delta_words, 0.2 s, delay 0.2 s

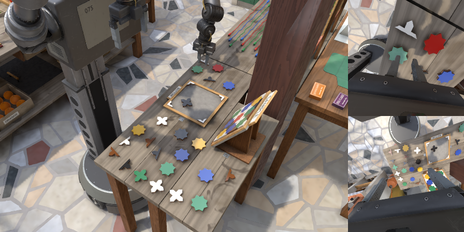R -138 547 830, 0 100 0, 63 0 78, 110. L 156 1014 1294, 0 100 0, 90 0 -44, 31. Base. Camera 1879, 0 75 66, 100 0 0

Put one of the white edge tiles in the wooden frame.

R right 0 L right 26 down 15 away 72 cw 12
